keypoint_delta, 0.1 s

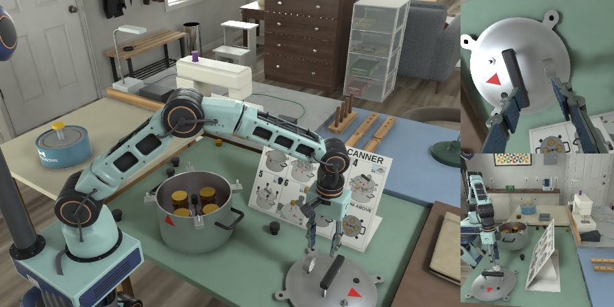R 218 786 789, 0 100 1, -83 -1 56, 50. Base. Camera 1692, -2 53 85, 100 4 0

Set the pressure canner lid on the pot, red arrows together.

R522508481499501499499501499 B500500500
